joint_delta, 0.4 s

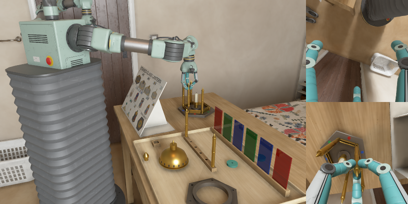R joints 68 65 -70 84 -133 107 65, 487 -483 952, 0 0 -100, -14 99 0, 6, tips 0 -11 146, 9 5 146, -11 6 146. L joints 117 43 -91 114 -106 120 -136, 410 189 1204, 0 0 -100, -98 -22 0, 142, tips 0 82 147, 71 -41 147, -71 -41 147. Torso joints 437. Base. Camera -714 -1067 1371, 77 53 -35, 56 -83 -4

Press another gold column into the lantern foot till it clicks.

R487501507489515482490506t500519488i475486481m525486481 B500500500
